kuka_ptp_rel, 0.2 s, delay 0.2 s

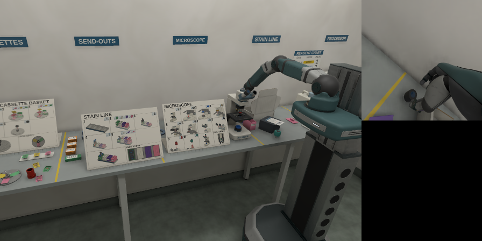R joints 86 77 58 8 0, 121 -726 82, 0 0 -100, 6 -100 0, 30, tips 15 16 124, 15 78 126, 6 43 74. Torso joints 756. Base. Camera 995 884 796, -22 -87 -43, -97 23 3

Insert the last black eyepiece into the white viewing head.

PTP_REL {A1 -0.02, A2 2.19, A3 -2.11, A4 -0.09, A5 0.01}
GRIP(29.6)
